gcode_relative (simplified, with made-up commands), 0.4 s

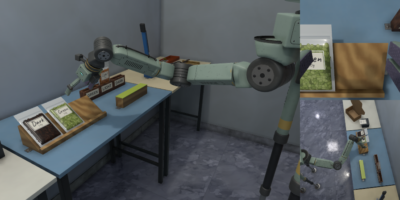R 953 24 151, 64 -13 -75, -21 -98 -1, 106. Base. Camera 377 769 484, 29 -87 -40, -95 -32 0

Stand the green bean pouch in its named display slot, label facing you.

G91 G1 X14.2 Y57.3 Z-21.8 A1.1 B5.3 C-0.1 S105.6
